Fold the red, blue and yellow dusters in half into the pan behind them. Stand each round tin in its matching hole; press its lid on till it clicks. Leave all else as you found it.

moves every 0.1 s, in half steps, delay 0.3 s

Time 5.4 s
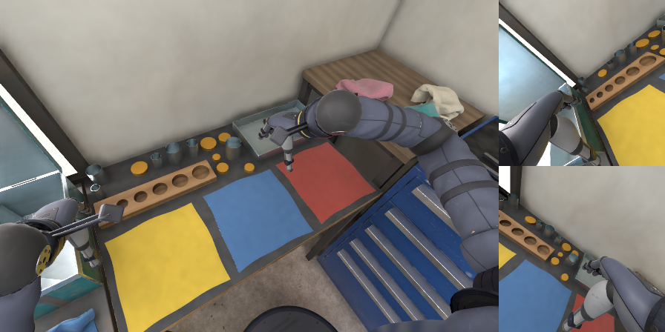C553 R526610344500600500449500586096t515488623i521606624m504606625r487607622l472604602e613590342 L432618291500600500551500414096t515512623i521394624m504394625r487393622l472396602e435615204

hold
B502500494
B507500479
L501500503 B514500460
R503502506 L502502508 B518499448
B519499445
B516499454
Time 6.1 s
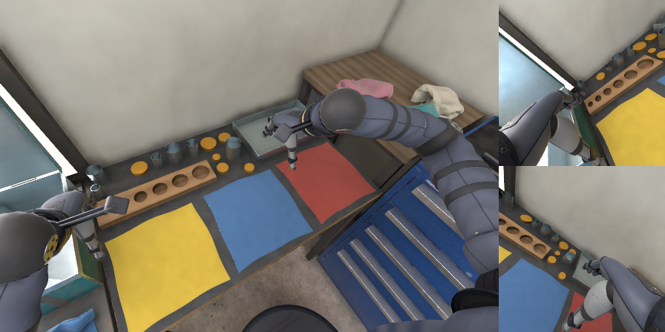C553 R533610349500600500455500589096t515488623i521606624m504606625r487607622l472604602e618590342 L435617300500600501546500411096t515512623i521394624m504394625r487393622l472396602e433615214

B511500470
hold
R496498495 L495498493
hold
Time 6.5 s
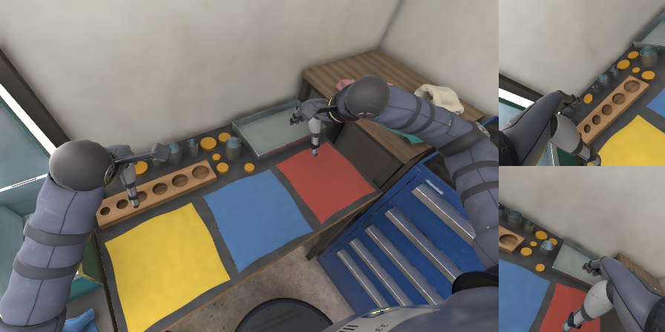C553 R549610360500600500467500594096t515488623i521606624m504606625r487607622l472604602e633590341 L446618326500600500533500406096t515512623i521394624m504394625r488393622l472396602e431615240

hold
L504500502
hold
hold
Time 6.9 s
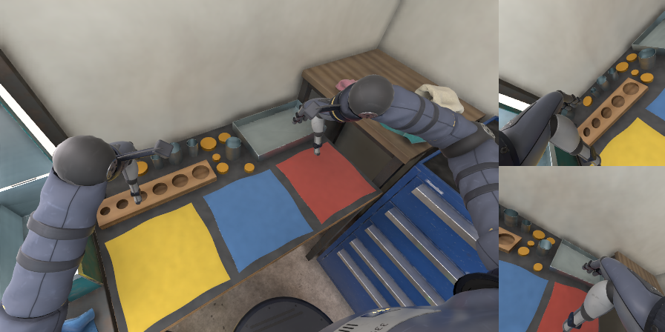C553 R548610360500600500467500594096t515488623i521606624m504606625r487607622l472604602e632590341 L445618325500600500533500406096t515512623i521394624m504394625r487393622l472396602e431615240

hold
hold
R499502497496500503500
R496504491493500505500
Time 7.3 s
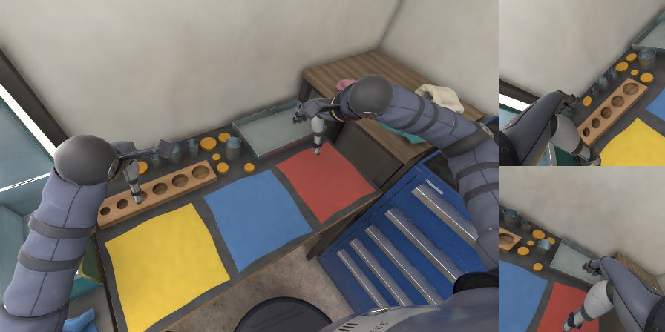C553 R548610360500600500467500594096t515488623i521606624m504606625r487607622l472604602e632590341 L445618325500600500533500406096t515512623i521394624m504394625r487393622l472396602e431615240

R492508486491502509500e510498499
R490510481486502513500e511494497
R488510475481502514500e511498497
R487508470476504519500e514502496
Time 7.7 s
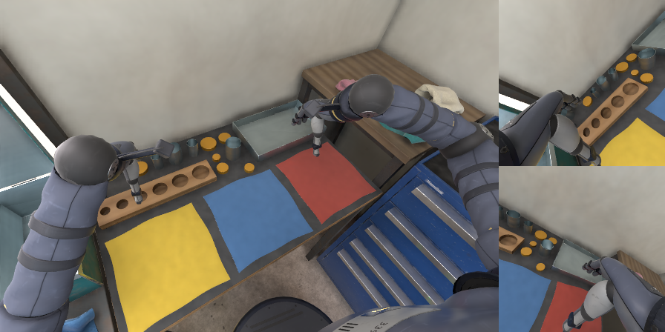C553 R547611358496600495468503595096t515488623i521606624m504606625r487607622l472604602e633590341 L445618325500600500533500406096t515512623i521394624m504394625r487393622l472396602e431615240

R484510464470508522500e516500495
R483508456464510524500e519498494
R481502451460510526500e524498493
R481498446455514528500e523496492
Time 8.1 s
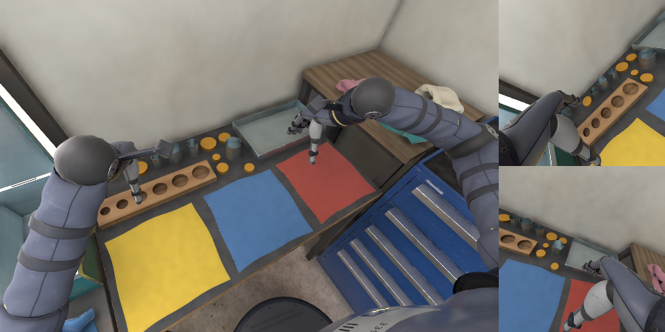C553 R543613351483596478470516594096t515488623i521606624m504606625r487607622l472604602e636590340 L445618325500600500533500406096t515512623i521394624m504394625r487393622l472396602e431615240

R481492444448518528500e525498491
R482482442441522529500e531498490
R483474443434526528500e532498488
R484464446428530527500e527498488
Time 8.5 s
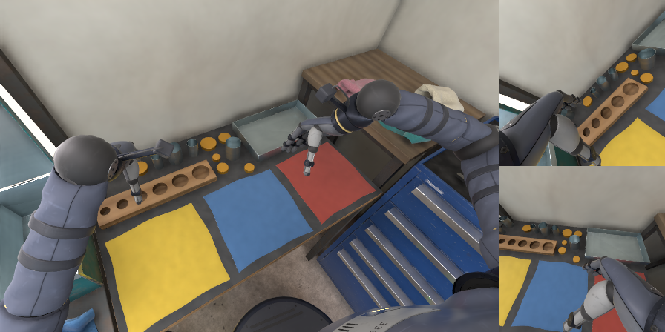C553 R538612336458574448475545585096t515488623i521606624m504606625r487607622l472604602e641590338 L445618325500600500533500406096t515512623i521394624m504394625r488393622l472396602e431615240

R486452451422532526500e533498486
R487444461416536524500e534498484
R489434474408540522500e535496483
R492430489403542519500e537502482
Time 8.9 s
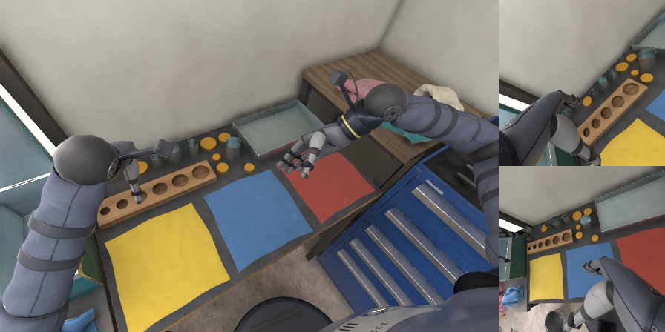C553 R534603325435535432479577561096t515488623i521606624m504606625r487607622l472604602e648589335 L445618325500600500533500406096t515512623i521394624m504394625r487393622l472396602e431615240

R497428505397544517500e538500480
R500428521391544515500e537500479
R501434532388542514500e526500482
R500444541382538511500e524502486
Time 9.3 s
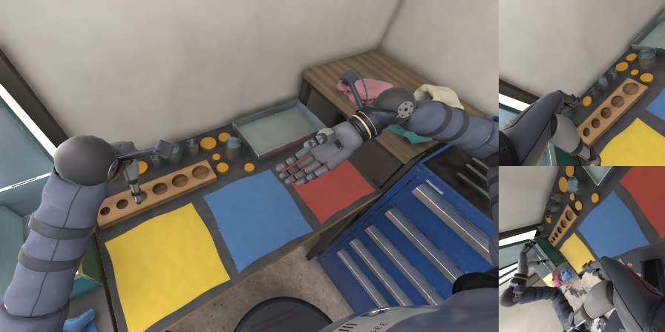C553 R531586323414480453476597502096t515488623i521606624m504606625r487607622l472604602e655589331 L445618325500600500533500406096t515512623i521394624m504394625r488393622l472396602e431615240

R500454555379536509500e515502490
R499462572380538511500e510502494 Le500498500
R502468592383542513500e506498497
R510480610387546515500e503498499
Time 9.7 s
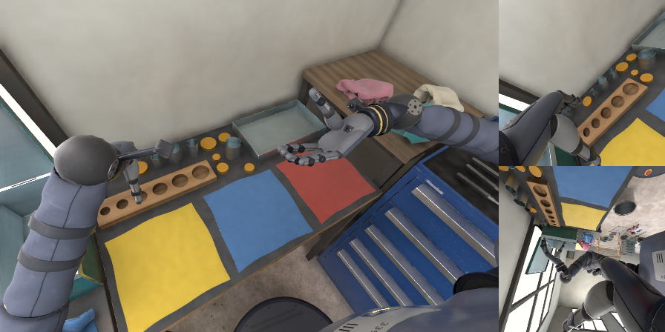C553 R531571337412457520456557430096t515488623i521606624m504606625r487607622l472604602e660588328 L445618325500600500533500406096t515512623i521394624m504394625r488393622l472396602e431615240

R525492625393552516500
R539506629397554517500
R550524621403556515500e503492495
R559542605406556512500e504498497
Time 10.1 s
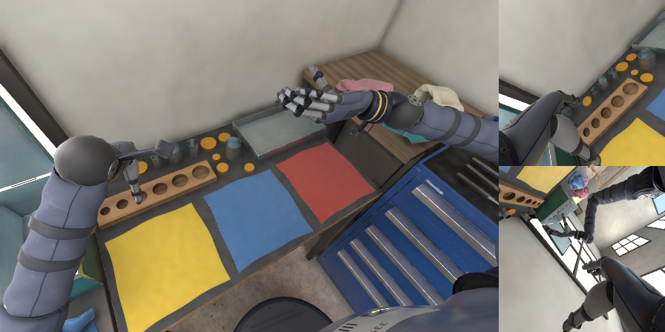C553 R534569360430484570430495429096t515488623i521606624m504606625r487607622l472604602e661587328 L445618325500600500533500406096t515512623i521394624m504394625r488393622l472396602e431615240

R565554586409554512500e505496496 Le499496497
R568562567414552512500e505492496
R570566547420550509500
R570564530425548504500
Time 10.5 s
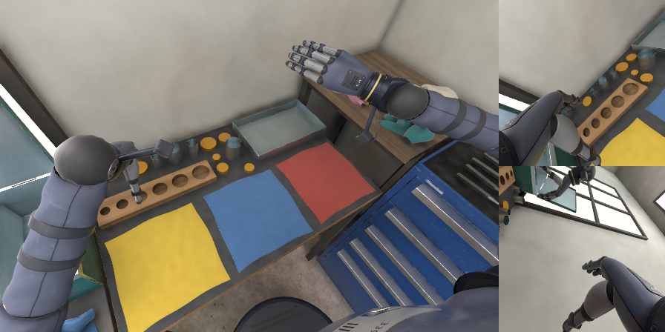C553 R547579384462537585414452483096t515488623i521606624m504606625r487607622l472604602e662585327 L445618325500600500533500406096t515512623i521394624m504394625r487393622l472396602e431614239

R569560515430546503500
R569552504436544501500
R567544494442540498500
R562536484448536494500
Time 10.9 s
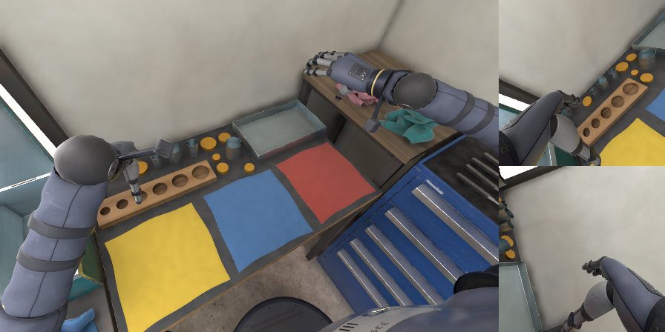C553 R563595390486579559421455542096t515488623i521606624m504606625r487607622l472604602e663583326 L445618325500600500533500406096t515512623i521394624m504394625r488393622l472396602e431614239

R557530479453532495500
R550522475457528495500
R545516472462526495500
R539512471467522493500
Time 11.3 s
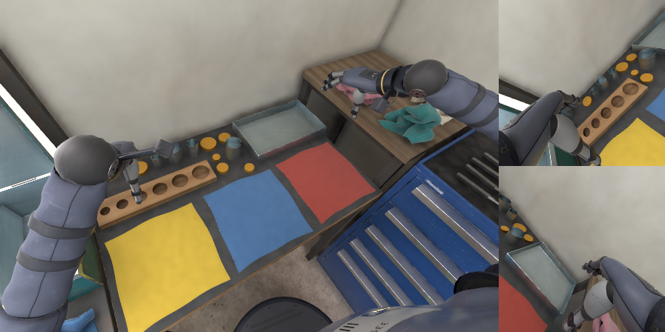C553 R578604386500597525437481576096t515488623i521606624m504606625r487607622l472604602e665581325 L445618325500600500533500406096t515512623i521394624m504394625r488393622l472396602e431614239

R533510473472518494500
R528506474475514495500
R523504479480510496500
R516502484483508498500
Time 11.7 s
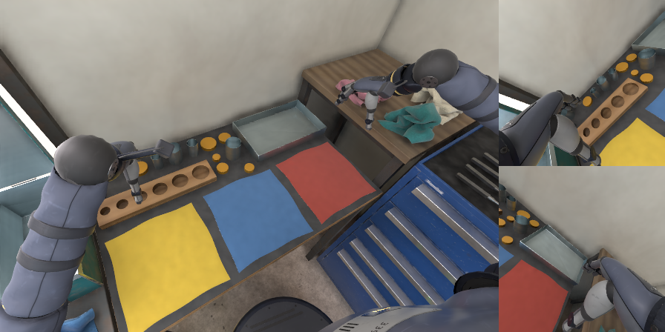C553 R587607379506600498451504587096t515488623i521606624m504606625r487607622l472604602e665580324 L445618325500600500533500406096t515512623i521394624m504394625r487393622l472396602e431614239

R511500488489506499500
R507500492494504499500
hold
hold
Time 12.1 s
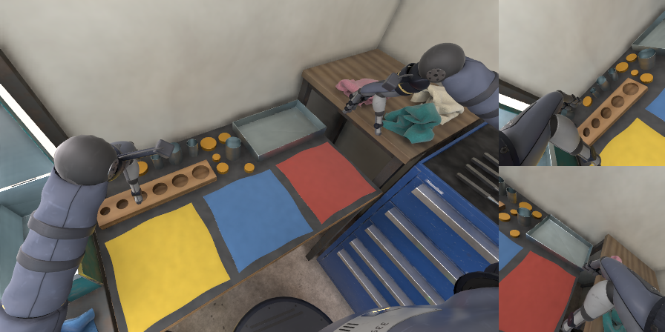C553 R590608374507599486457516589096t515488623i521606624m504606625r487607622l472604602e666580324 L445618325500600500533500406096t515512623i521394624m504394625r487393622l472396602e431614239

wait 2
Ri501500500r500493501l500499501
Ri502500500m501500500r500467498l502482507
Rm502500500r502439474l505451500
Ri502500500m502500500r502445453l507437474
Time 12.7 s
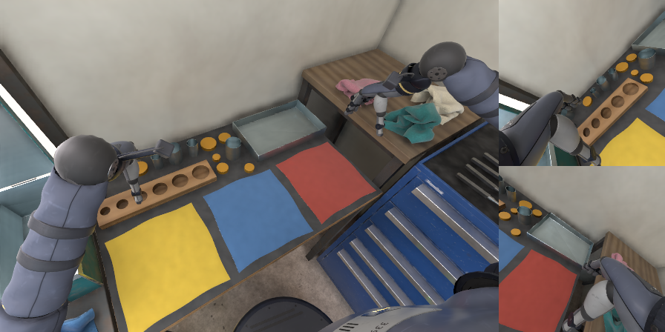C553 R591608374507599484458517589096t515488623i521606624m504606625r487605622l472604602e666580324 L445618325500600500533500406096t515512623i521394624m504394625r487393622l472396602e431614239

Rr504469452l505456454
Rr502493473l503485461
Rl501499482
Rr500500494l501500493
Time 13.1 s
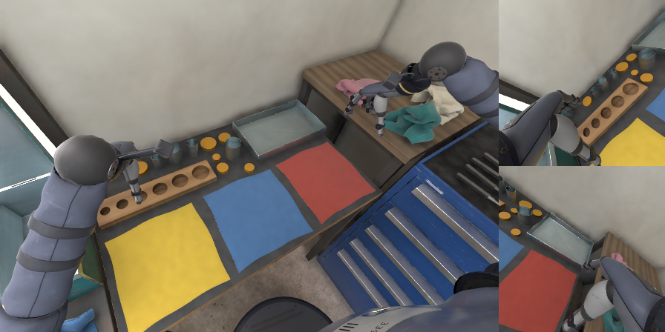C553 R591608374507599484458517589096t515488623i524605624m506606625r490541579l478539581e666580324 L445618325500600500533500406096t515512623i521394624m504394625r488393622l472396602e431614239

Rl501500496
Rr500500498l500500498 Li501500500r500507501l500501501
Rr500500499l500501499 Li502500500m501500500r500533498l501518507
Li502500500m502500500r501561474l505549500
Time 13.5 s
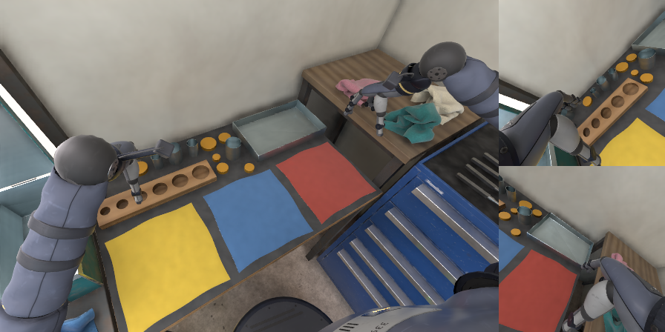C553 R591608374507599484458517589096t515488623i524605624m506606625r490540567l479538561e666580324 L445618325500600500533500406096t515512623i521394624m504394625r488393622l472396602e431614239

Lr502555453l507563474
Lr500531450l505544454
Lr501508473l501516459
Lr501501492
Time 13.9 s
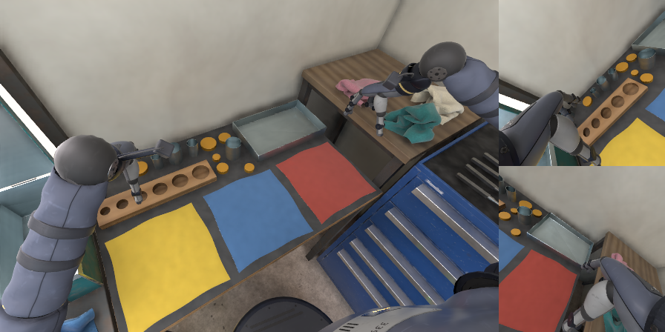C553 R591608374507599484458517589096t515488623i524605624m506606625r490540566l479539560e666580324 L445618325500600500533500406096t515512623i523394624m506394625r488458587l478456592e431614239

Lr501500498l501500496
Rt500507501i500489501m500492500 L504500500t500493501i501511501m500508500r500499496l501500498
R503502499500498500500t500512501i500485501m500488500 L514500503t500488501i501515501m500512500
R504504500t500512501i500487500m500488500 L529500505t500488501i500513500m500512500
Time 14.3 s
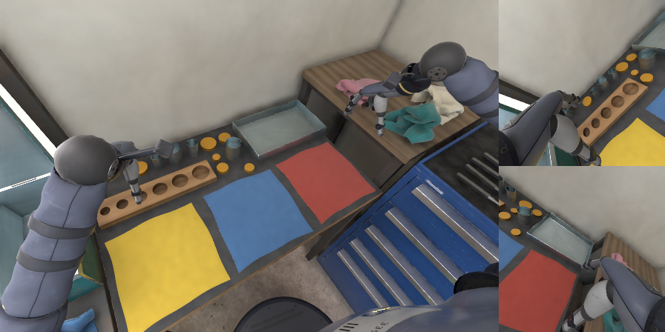C553 R591608374507599484458517589096t515488623i524605624m506606625r490540566l479539560e666580324 L445618325500600500533500406096t515512623i523394624m506394625r490460570l478461561e431614239

R508506502502498501500t500513500i500489500m500488500 L550500509t500487500i500511500m500512500r500500499
R510510503504496502500t500512500i500488500m500488500 L568500513t500488500i500512500m500512500
R510514503504496502500t500513500i500488500m500488500 L581500515500498500500t500487500i500512500m500512500
R512516502504496502500t500511500i500495500m500489500 L584500517t500489500i500505500m500511500e516494554
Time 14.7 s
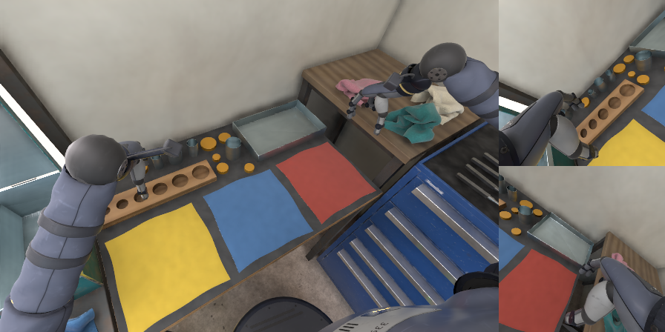C553 R592609374507599485457517589074t515502624i524589625m506592625r490540566l479539560e667580323 L451618326500600500533500406074t515498624i524411625m506408625r490460567l479461560e432615243

R512516502505494503500t500504500i500496500m500495500 L584502517t500496500i500504500m500505500e506474547
R510518503t500503500i500498500m500496500e515502485 L584504514t500497500m500504500e509472546
R508518502504496502500t500501500m500499500 L584504514t500499500i500502500m500501500e515470552
R508520502504496502500t500508499i500496499m500495499r500501498l500500499 L583504516500498500500t500492499i500504499m500505499r500500498l500499498e515468552
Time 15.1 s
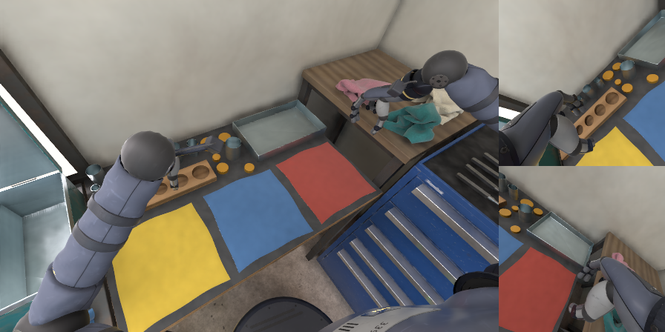C553 R594613375506599489453513587048t515515624i524578625m506579625r490540566l479539560e670582320 L472618330500600500534500406049t515485624i524422625m506421625r490460566l479461560e435614254

R511522501504496502500t500501500i500499500m500499500r500500499l500499500 L582506517t500499500i500501500m500501500r500500499l500500499e520464554
R511524501504496502500i500501500 L582506517i500499500e521464553
R509524500504496502500r500500501l500500501 L578506516r500500501l500500501e526460553
R508524502504496502500t500499500 L575506516501498498500t500501500i500499500e530454553
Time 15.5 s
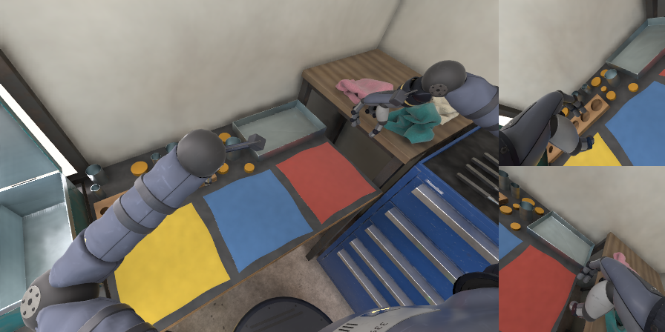C553 R596616376505599491451510586041t515519624i524575625m506576625r490540565l479539559e673583318 L488619333499600500535500406041t515481624i524425625m506425625r490460565l479461559e439607266

R508524502504496502500 L574506518e535454553
R508526502504496502500 L574508518e540464552
R508528502502496501500 L574508518498500499500e547470551
R506528501502496501500 L574508518500498500500e548470549
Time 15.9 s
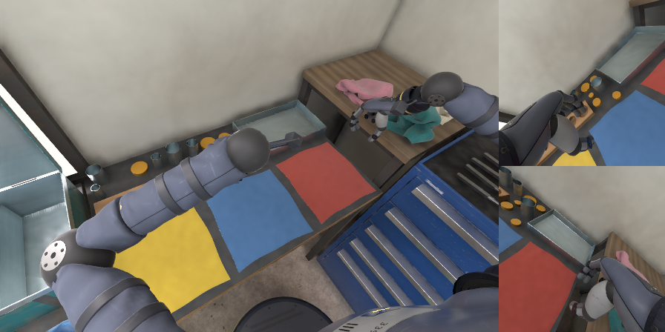C553 R598623376504600494447507585045t515517624i524577625m506577625r490540566l478539560e675585315 L506621338500600500536500407045t515483624i524423625m506424625r490460566l478461560e445597277

R506528501504496502500 L571512516e550478546
R508530502504496502500 L570516518e552478542
R506530501504496502500 L570520518e554480539
R505534498 L568530517500498500500e559500537
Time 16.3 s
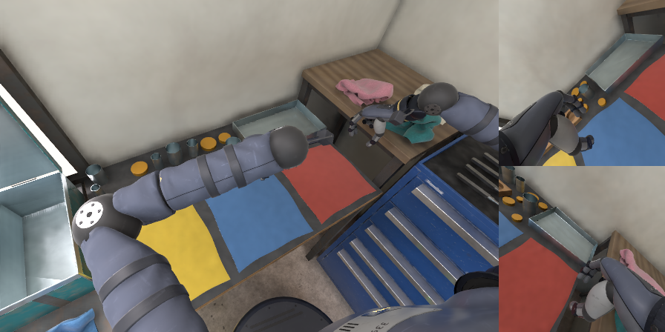C553 R600629377503600496445505583045t515517624i524577625m506577625r490540566l478539560e677587313 L522624341500600500537500407045t515483624i524423625m506424625r490460566l478461560e456592288

R507536499502498501500 L566538518e561518534
R506538501503496504500 L566546518501498498500e557520529
R504540500 L566552518
R504540500502496501500 L564554517
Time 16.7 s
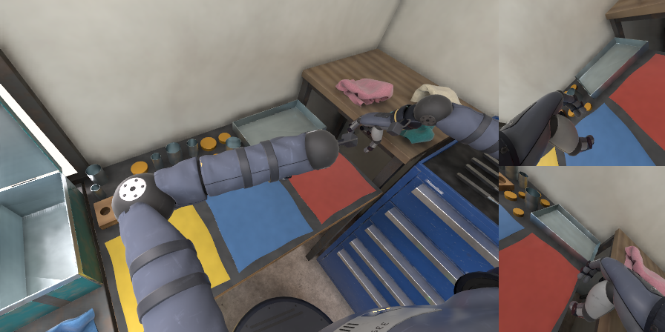C553 R601635377502600497443503582045t515517624i524577625m506577625r490540566l478539560e679588311 L536629345499600500538500407045t515483624i524423625m506424625r490460566l478461560e469591297

R504540502 L563556519500498500500
R504542500502498501500 L558558516
R504538500502498501500 L551554515
R506532501502498501500 L539544512
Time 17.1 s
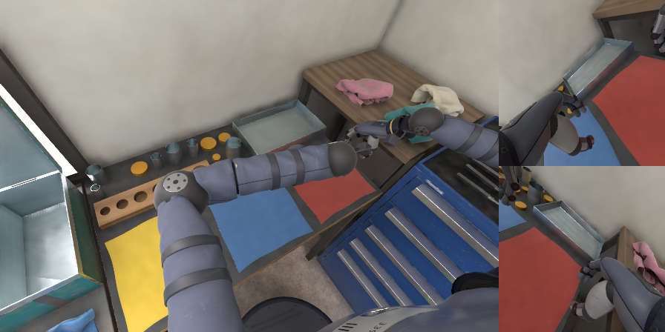C553 R602645377501600499441501580045t515517624i524577625m506577625r490540566l478539560e679591310 L551643350500600500539500408045t515483624i524423625m506424625r490460566l478461560e482597302

R505522503 L527528508501498498500
R504512502 L515514506
R504506500 L505506503
hold
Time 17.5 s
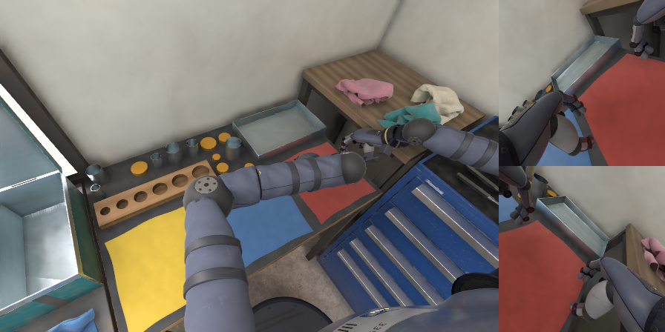C553 R602651377501600501439500579045t515517624i524577625m506577625r490540566l478539560e680592309 L559651352500600500540500408045t515483624i524423625m506424625r490460566l478461560e491602303

hold
R504504502 L501502498
R504506502498500504500 L501506498
R504512500 L500510500502500501500
R504516500500502504500 L502514501
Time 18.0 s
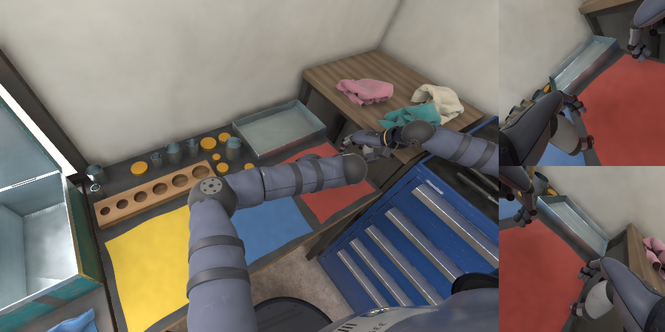C553 R602651377501600501439500579045t515517624i524577625m506577625r490540566l478539560e680592309 L559651352500600500540500408045t515483624i524423625m506424625r490460566l478461560e492603303

R504520500 L502518501502500501500e503500499
R504522500 L503520499502500501500
R504522500500500504500 L501522498502500501500
R504522500 L500522500
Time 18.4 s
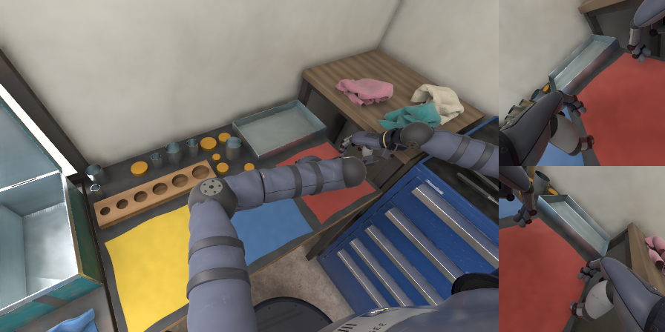C553 R602654377500600502439499579045t515517624i524577625m506577625r490540566l478539560e680593309 L559654352500600501540501408045t515483624i524423625m506424625r490460566l478461560e492603303

R504520502 L500518500
R502518501 L500516500e503524495
R502512501 L502512501e501526494
R502508501 Le503522495
